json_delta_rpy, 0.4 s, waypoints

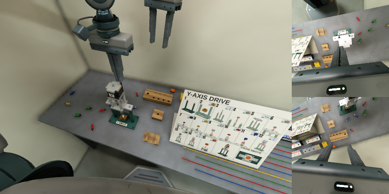R 625 32 1187, -1 0 -100, 57 82 0, 60. L 454 170 1109, -1 0 -100, 18 98 0, 3. Base. Head 9 50. Camera 132 13 1398, 63 10 -77, 15 -99 0

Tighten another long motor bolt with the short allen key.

{"right": {"position": {"x": -0.1, "y": -0.1, "z": 0.4}}, "left": {"position": {"x": 0.8, "y": -2.1, "z": -0.3}, "rotation": {"roll": 0.5, "pitch": -0.4, "yaw": 58.9}, "grip": 0.00}, "head": {"pan": 0.0, "tilt": -0.1}}
